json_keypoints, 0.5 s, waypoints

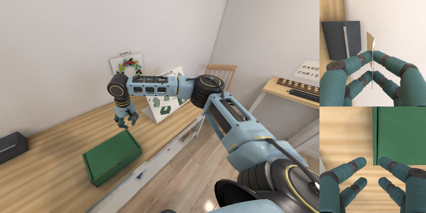R 522 -65 965, 10 2 -99, -22 98 0, 17, tips 18 -17 131, 19 17 131, -19 17 131, -19 -17 131. L 621 491 967, 93 32 -21, 19 7 98, 0, tips 19 5 130, 19 -5 130, -19 -5 131, -19 5 131. Base. Camera 129 -38 1372, 68 -36 -64, -47 -88 0
{"right": {"points": [509.9, -67.7, 1084.2, 526.3, -83.3, 964.9, 518.2, -46.8, 964.9], "thumb": [18.4, -16.9, 131.0], "index": [18.6, 16.7, 130.8], "middle": [-18.6, 16.9, 131.1], "ring": [-18.6, -17.1, 130.9]}, "left": {"points": [510.2, 452.9, 991.9, 623.2, 491.7, 977.1, 619.3, 490.4, 957.5], "thumb": [18.6, 5.4, 129.8], "index": [18.6, -4.9, 130.1], "middle": [-18.6, -5.1, 130.7], "ring": [-18.6, 5.3, 130.8]}, "base": [0.0, 0.0, 0.000]}

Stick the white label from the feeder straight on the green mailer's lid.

{"right": {"points": [509.9, -68.3, 1084.5, 526.4, -83.3, 965.1, 518.4, -47.0, 965.3], "index": [18.6, 16.8, 130.7], "middle": [-18.6, 17.0, 131.1], "ring": [-18.6, -16.7, 130.8]}, "left": {"points": [472.5, 359.6, 992.3, 585.5, 398.6, 977.1, 581.5, 397.3, 957.5], "thumb": [18.6, -13.1, 119.2], "index": [18.6, 20.8, 112.3], "middle": [-18.6, 22.9, 111.7], "ring": [-18.6, -24.7, 109.9]}, "base": [0.1, -0.1, 0.000]}
